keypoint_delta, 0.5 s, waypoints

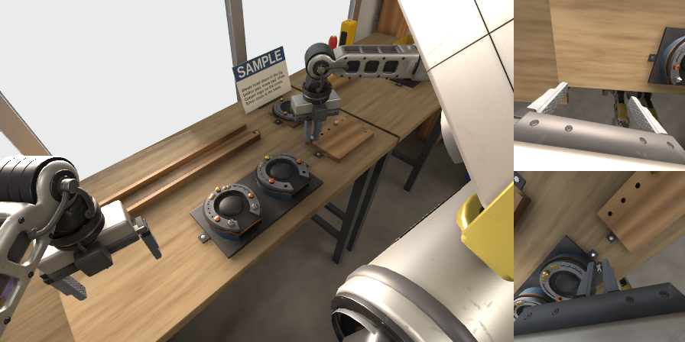R 121 480 589, 0 100 0, 98 0 18, 13. L -248 415 193, 0 100 0, 85 0 53, 110. Base. Camera 582, -4 72 70, 100 6 0

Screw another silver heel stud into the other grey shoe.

R441500404515499494485500504 L500500500 B500500500
